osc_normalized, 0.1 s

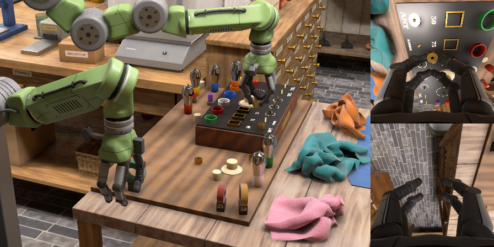R 503 -179 152, 0 0 -100, 0 100 0, 40, tips 18 -28 146, 18 28 146, -18 28 146, -18 -28 146. L 624 444 142, -1 7 -100, -100 1 1, 16, tips 18 16 146, 18 -16 146, -18 -7 146, -18 4 146. Base. Camera 1036 -1121 821, -34 84 -43, 93 38 0

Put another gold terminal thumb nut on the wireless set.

[0.002, -0.001, -0.001, 0.000, 0.000, 0.000, 0.36, 0.000, 0.000, 0.000, 0.000, 0.000, 0.000, 0.000, 0.000, 0.000, 0.000, 0.000, 0.000, 0.051, -0.026, -0.017, 0.000, 0.003, 0.132, 0.97, 0.000, 0.000, 0.000, 0.000, 0.000, 0.000, 0.000, 0.000, 0.000, 0.000, 0.000, 0.000, 0.000, 0.000, 0.000]
